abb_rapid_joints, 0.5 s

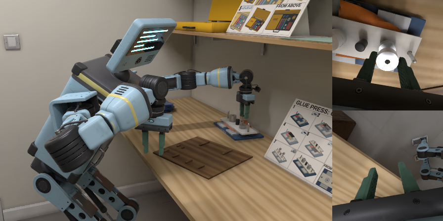R joints 132 74 -68 129 -68 111 -25, 362 -334 201, -1 -1 -100, -100 8 1, 40. L joints 128 36 -88 42 -91 96 -147, 674 423 111, 1 0 -100, 45 -89 0, 39. Torso joints 307. Base. Camera 591 -1255 613, -19 94 -28, 98 20 0
T_ROB_R: MoveAbsJ [131.6,73.7,-68.1,129.2,-68.2,111.5,-25.3], vmax, fine, tool0;
T_ROB_R: g_MoveTo 40.0;
T_ROB_L: MoveAbsJ [128.3,36.2,-87.6,42.0,-91.3,95.9,-147.3], vmax, fine, tool0;
T_ROB_L: g_MoveTo 39.5;
Set_torso [307.1];
Set_base [0.0,0.0,0.0];

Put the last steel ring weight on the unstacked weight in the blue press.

T_ROB_L: MoveAbsJ [126.8,36.9,-87.6,43.6,-91.4,94.5,-146.4], vmax, fine, tool0;
T_ROB_L: g_MoveTo 29.6;
Set_base [-0.2,0.1,0.0];
